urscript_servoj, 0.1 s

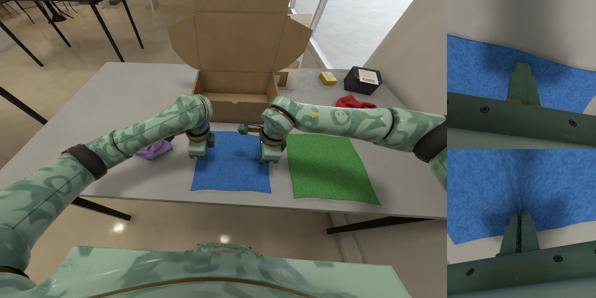R joints 87 34 -93 111 -137 101 -42, 444 -120 15, 1 0 -100, 100 -2 1, 3. L joints 62 24 -63 108 109 -136 31, 446 90 16, 0 -1 -100, 100 -2 0, 0. Torso joints 252. Base. Head 3 56. Camera 174 4 474, 56 3 -83, 5 -100 0
servoj([1.5189, 0.5996, -1.6212, 1.9448, -2.3940, 1.7698, -0.7342]) # right
rq_move(247) # right
servoj([1.0906, 0.4235, -1.0998, 1.8903, 1.9065, -2.3759, 0.5345]) # left
rq_move(255) # left
set_torso([0.252])
set_base([0.000, 0.000, 0.0000])
set_head([0.0519, 0.9796])

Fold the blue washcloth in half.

servoj([1.5145, 0.5986, -1.6232, 1.9404, -2.3964, 1.7650, -0.7348]) # right
rq_move(255) # right
servoj([1.1071, 0.4258, -1.1053, 1.8933, 1.9256, -2.3791, 0.5426]) # left
rq_move(199) # left
